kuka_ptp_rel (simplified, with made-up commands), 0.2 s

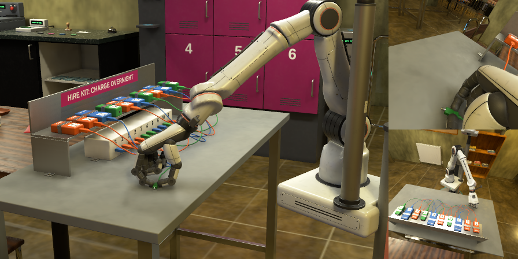R joints -65 13 114 -35 20 52, 321 561 817, -10 14 -98, 79 62 1, 0, tips 25 52 154, 26 81 156, 9 62 95, -14 58 85, -30 57 77. Torso joints 360. Base. Camera -797 1453 1401, 70 -66 -28, -68 -73 0

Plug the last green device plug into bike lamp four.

PTP_REL {A1 0.04, A2 -0.45, A3 -0.04, A4 0.69, A5 0.47, A6 -1.00}
SET_thumb({thumb_x -0.5, thumb_y -1.9, thumb_z 1.0})
SET_index({index_x -0.6, index_y 1.4, index_z 1.1})
SET_middle({middle_x 0.0, middle_y 0.0, middle_z -2.5})
SET_ring({ring_x -0.9, ring_y 0.4, ring_z -2.3})
SET_little({little_x -0.3, little_y 0.6, little_z -1.9})
